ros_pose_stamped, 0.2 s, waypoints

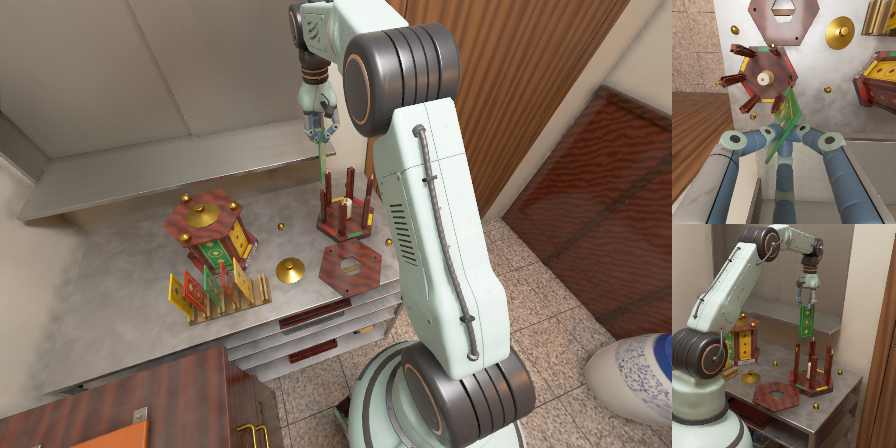R 577 -152 340, -3 -2 -100, 70 72 -3, 0, tips 0 -11 146, 6 4 145, -5 4 146. Base. Head -34 51. Camera 33 167 756, 52 -35 -78, -56 -83 0
pose: {position: {x: 0.5765, y: -0.1523, z: 0.3404}, orientation: {x: -0.375, y: -0.927, z: 0.014, w: 0.012}}
gripper: {position: 0.0004}
thumb: {thumb_x: 0.0000, thumb_y: -0.0106, thumb_z: 0.1463}
index: {index_x: 0.0065, index_y: 0.0043, index_z: 0.1448}
middle: {middle_x: -0.0047, middle_y: 0.0041, middle_z: 0.1455}
base: {forward: 0.0000, left: 0.0000, turn_left: 0.000}
head: {pan: -0.596, tilt: 0.898}

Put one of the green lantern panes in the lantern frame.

pose: {position: {x: 0.5776, y: -0.1544, z: 0.3324}, orientation: {x: -0.379, y: -0.925, z: 0.018, w: 0.008}}
gripper: {position: 0.0000}
thumb: {thumb_x: 0.0000, thumb_y: 0.0031, thumb_z: 0.1392}
index: {index_x: -0.0080, index_y: -0.0045, index_z: 0.1349}
middle: {middle_x: 0.0095, middle_y: -0.0056, middle_z: 0.1340}
base: {forward: -0.0001, left: 0.0000, turn_left: 0.000}
head: {pan: -0.594, tilt: 0.898}
